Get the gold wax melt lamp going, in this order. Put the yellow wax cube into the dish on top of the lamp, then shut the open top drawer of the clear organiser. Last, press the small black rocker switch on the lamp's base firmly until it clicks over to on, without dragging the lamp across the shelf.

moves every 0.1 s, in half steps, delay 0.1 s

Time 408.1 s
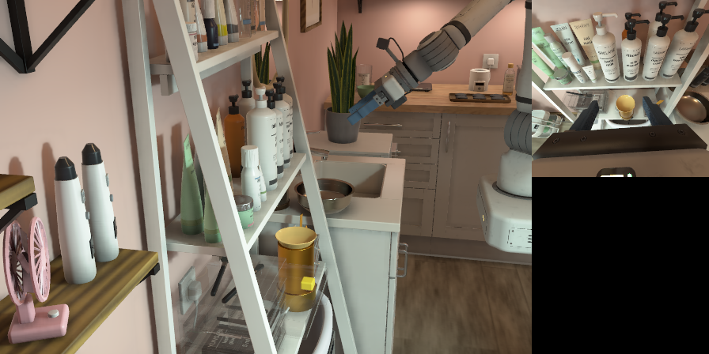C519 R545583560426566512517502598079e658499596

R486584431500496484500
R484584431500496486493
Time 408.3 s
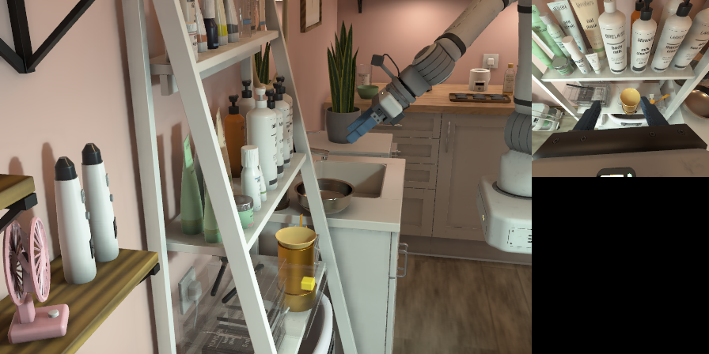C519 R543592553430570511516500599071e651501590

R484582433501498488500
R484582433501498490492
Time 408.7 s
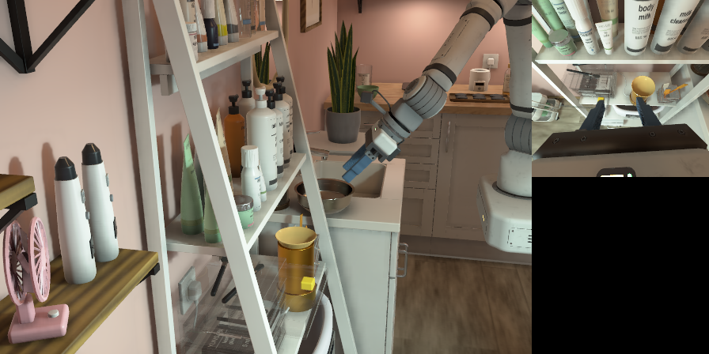C519 R540608540435575511515498599056e639506580

R484580433497500492500
R484580433497500492492
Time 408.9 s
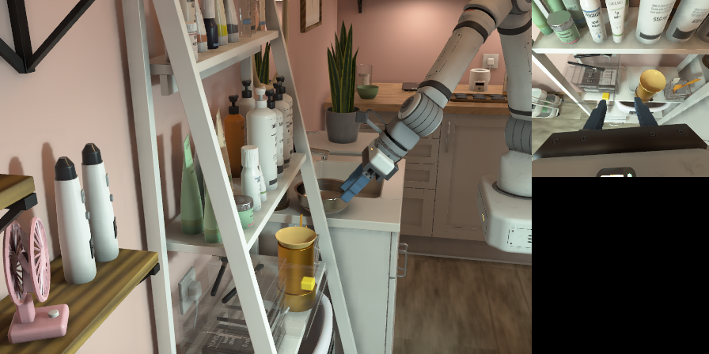C519 R538617533438578511515498599049e633510573

R481584438497502492500
R474588449497506494497
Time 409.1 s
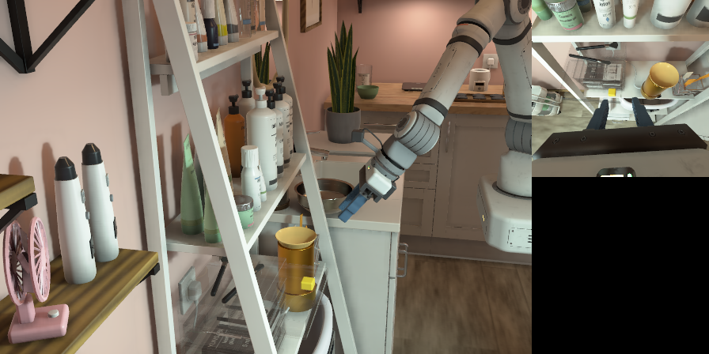C519 R536628524441580511516499599041e624519563

R466586466497508494500
R462580482498510496500
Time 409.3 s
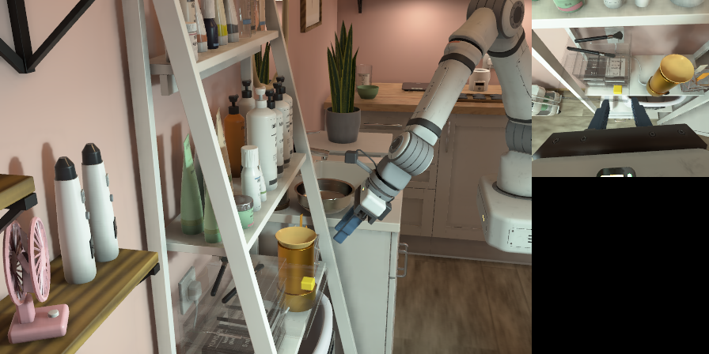C519 R534636521442581512518499598038e620522560

R465564496498510496500
R476542503498506498500
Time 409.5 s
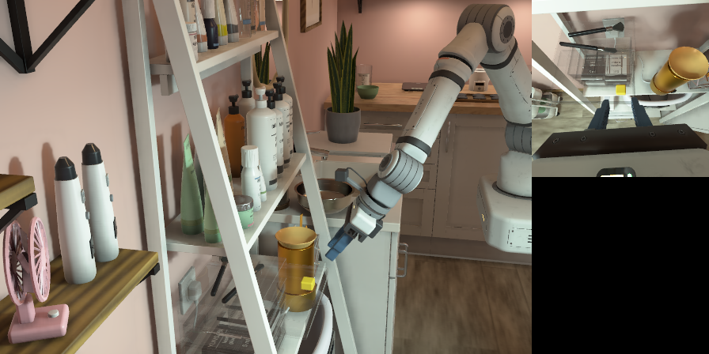C519 R529644520444582513522499597038e615529556

R488518503498504500500
R496504502
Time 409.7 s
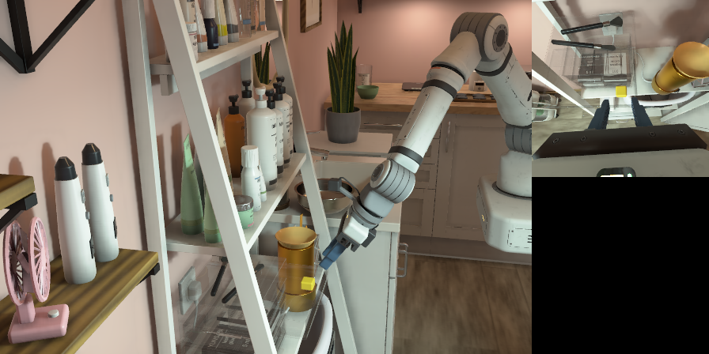C519 R527648520445582514524500597038e611533554

hold
R500500500
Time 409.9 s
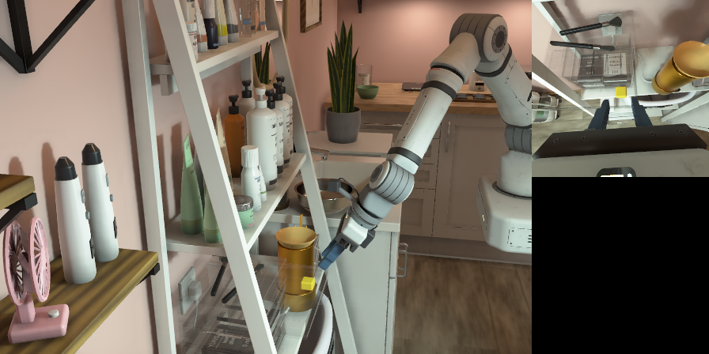C519 R527648520445582514525500597038e610534554

hold
R498506500
R492516499500504500500
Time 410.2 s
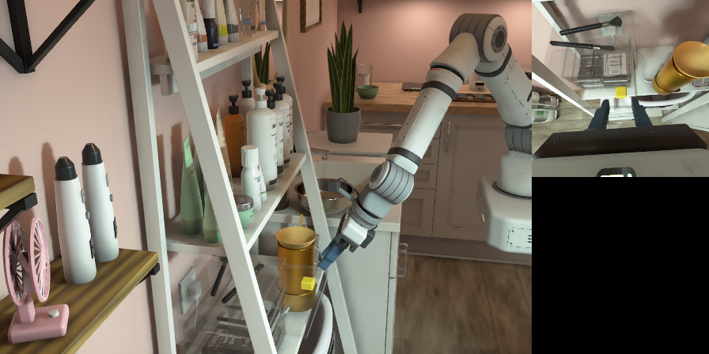C519 R527648520445582514525500597038e610534554

R482526502500506500500
R476536503500506500500
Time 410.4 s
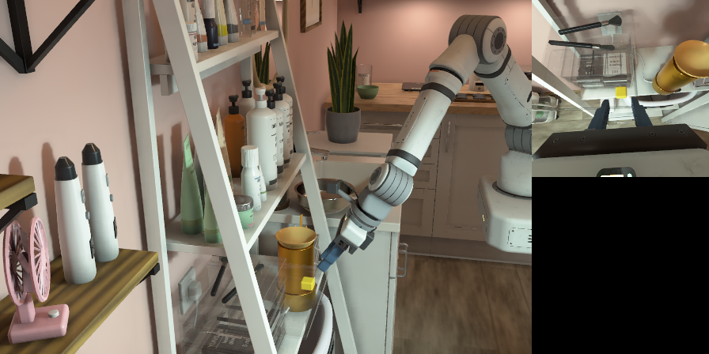C519 R526650520445582515526500597038e609535553

R474540505
R477536507
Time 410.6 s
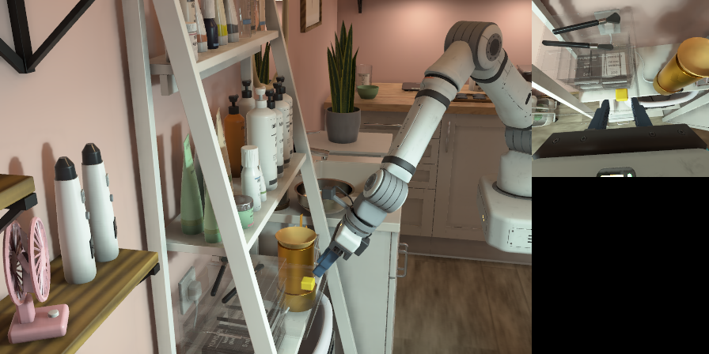C519 R524654520446582516528500596038e607539552

R481528506500500500500
R485522506
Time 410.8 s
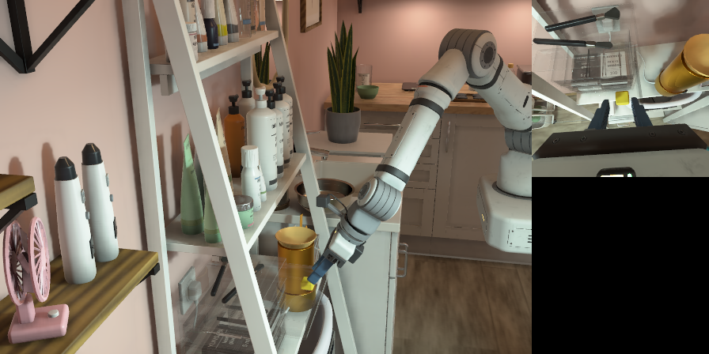C519 R521658521446582516529500596038e604542552

R486518504
R488518503
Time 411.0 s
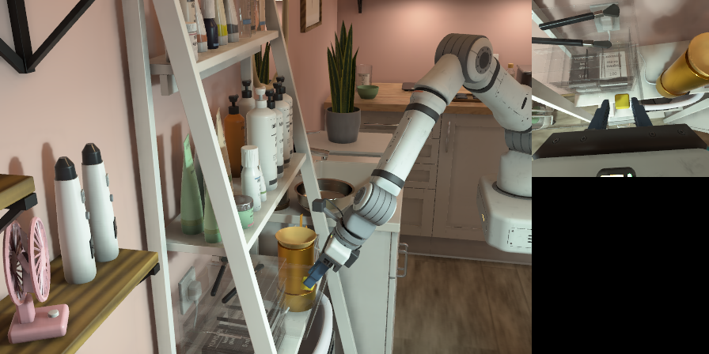C519 R519660522446582516529500596038e603544551

R492512501
hold
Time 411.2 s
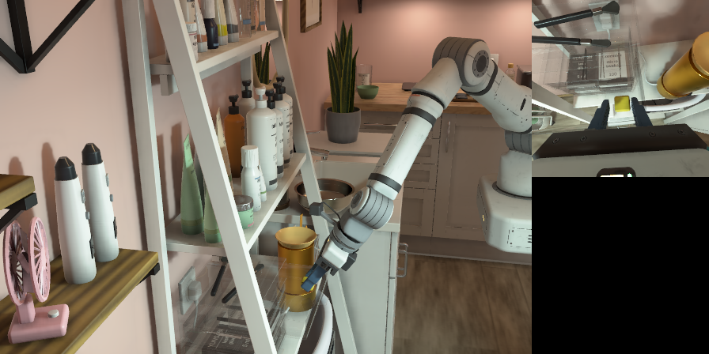C519 R518662522446582516529500596038e601546551

hold
R500500502500500500484
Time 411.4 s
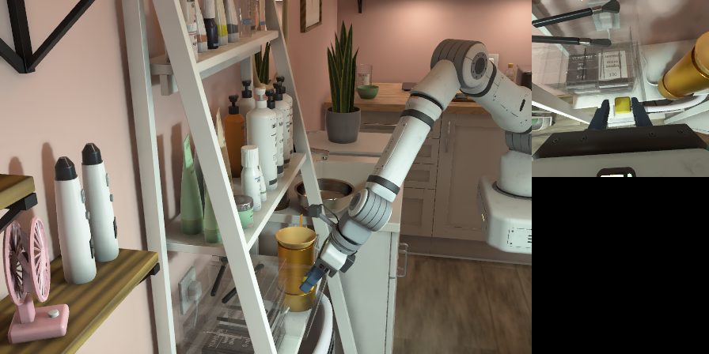C519 R517663522446582516529500596038e601547551

hold
R500500500
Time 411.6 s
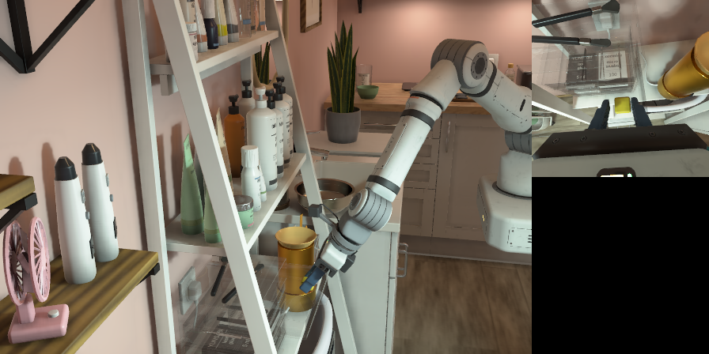C519 R517663522446582516529500596033e601546551

hold
hold
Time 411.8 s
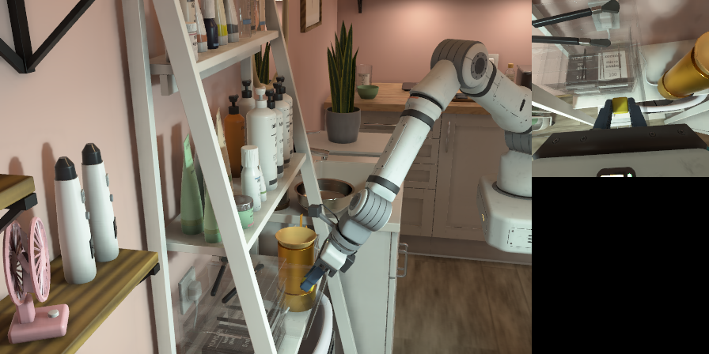C519 R517663522446582516529500596027e601547551

R500492500
R500480500500500500493
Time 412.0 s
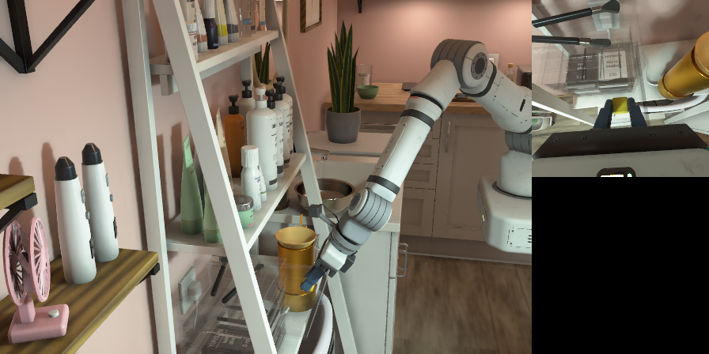C519 R517663522446582516529500596027e601547551

R500460502500500500504
R500440502
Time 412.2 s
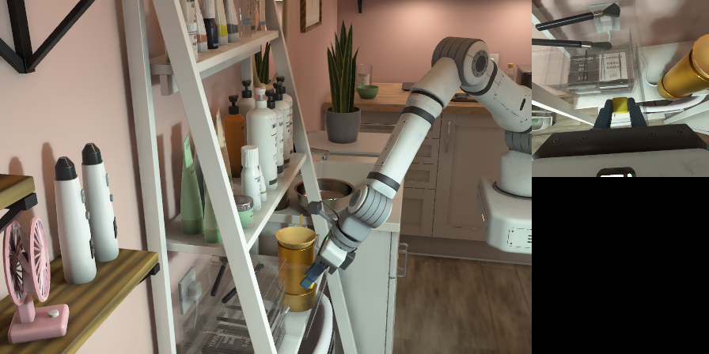C519 R517660522446582516529500596027e601545551

R500438518500502500500
R499450542502504500500
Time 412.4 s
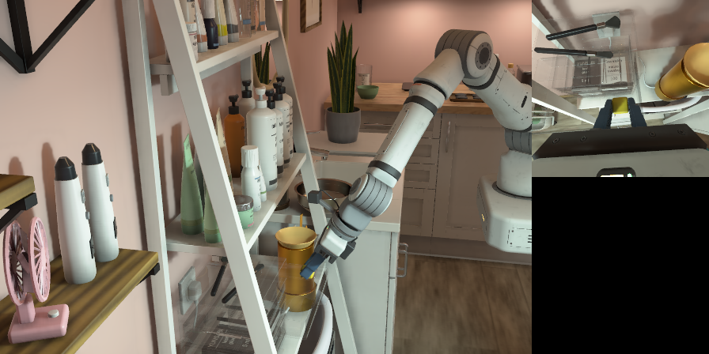C519 R517653522446582516529500596027e603542553

R494472567502504500500
R492494586502504500500
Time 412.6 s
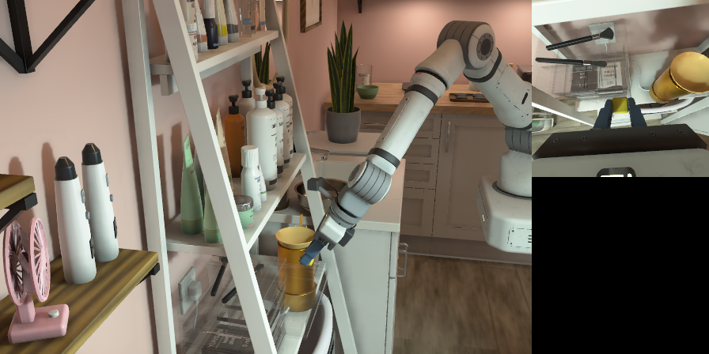C519 R517648530446582518530499595027e605536558

R493506597502506500500
R493508597500508500500
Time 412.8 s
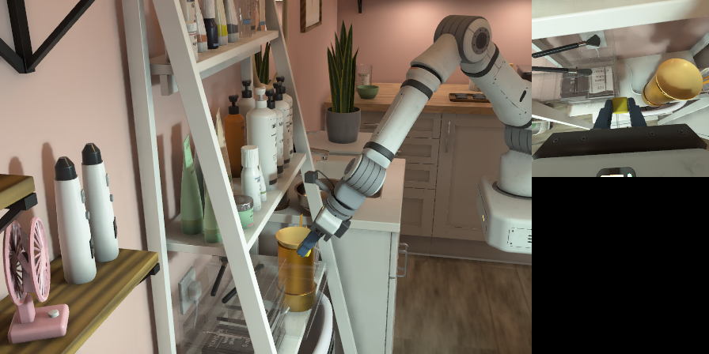C519 R516649541446582519532499595027e604534563

R493508597500508500500
R493508597500508500500
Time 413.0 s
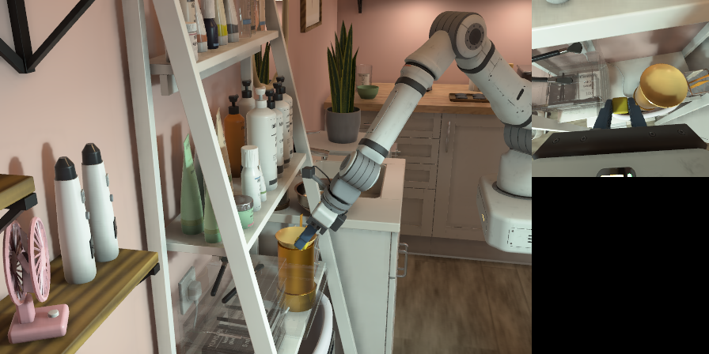C519 R515650548447582520534499594027e603533565

R495508595500508500500
R494508589500508500500
